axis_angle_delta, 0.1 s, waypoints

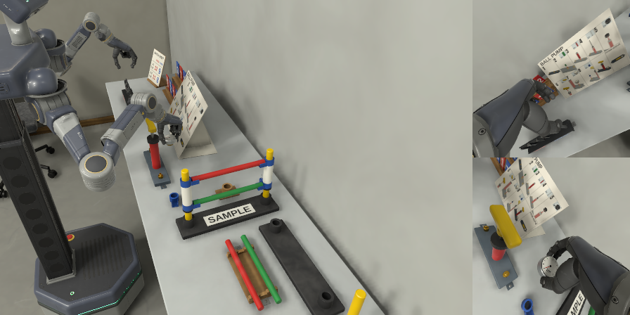R 455 -178 236, -1 0 -100, 85 53 -1, 43, tips 16 17 124, 24 74 125, 6 75 125, -10 43 56, -22 41 51. L 379 357 344, -1 0 -100, -100 1 1, 46, tips 15 -16 124, 23 -77 126, 7 -77 125, -10 -40 66, -21 -39 59. Base. Camera 233 -1374 1012, 32 74 -59, 93 -38 2

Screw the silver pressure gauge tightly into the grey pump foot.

right position: -0.7 1.8 -7.2; rotation: -0.48 -0.86 -0.17 0.5; gripper: 2.8; thumb: 0.2 1.9 -0.4; index: -0.1 -1.0 -0.2; middle: 0.0 -0.9 -0.2; ring: 0.0 -0.1 0.0; little: 0.1 -0.1 0.1
left position: 0.0 0.0 0.0; rotation: 0.67 -0.74 0.00 0.3; gripper: 4.7; thumb: 0.0 0.1 0.0; index: 0.0 -0.1 0.0; middle: 0.0 0.0 0.0; ring: 0.0 0.0 0.0; little: 0.0 0.0 -0.1
base: 0.0 0.1 0.0
